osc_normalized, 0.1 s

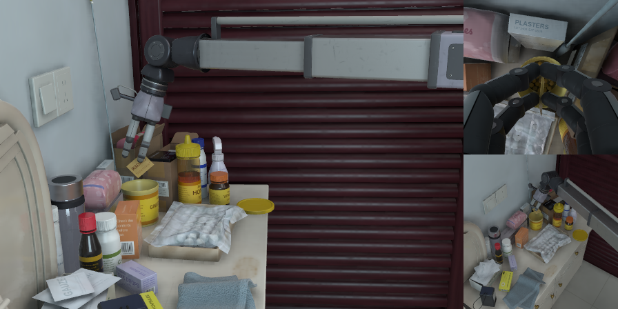R 489 -875 731, 28 -20 -94, -57 -82 0, 0, tips 18 -7 146, 18 6 146, -18 8 147, -18 -9 147. Camera 1114 213 1069, -62 -73 -27, -76 65 -2

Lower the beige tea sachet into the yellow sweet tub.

[0.010, -0.005, 0.001, 0.000, 0.000, 0.000, 1.00, 0.000, 0.000, 0.000, 0.000, 0.000, 0.000, 0.000, 0.000, 0.000, 0.000, 0.000, 0.000]
